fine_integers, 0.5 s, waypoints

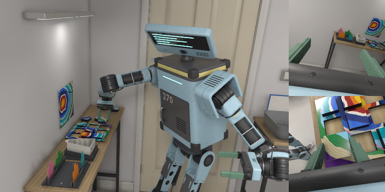R 321 -440 77, 40 54 -74, 80 -60 0, 54. L 230 506 258, 77 -63 -7, -63 -78 5, 110. Base. Camera 919 1077 782, -49 -82 -31, -87 50 5
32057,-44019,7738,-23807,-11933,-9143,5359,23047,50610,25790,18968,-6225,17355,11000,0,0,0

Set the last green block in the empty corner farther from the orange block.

32233,-43677,7506,-23421,-12456,-9026,4359,23090,50523,25847,18972,-6233,17355,11000,4,15,2
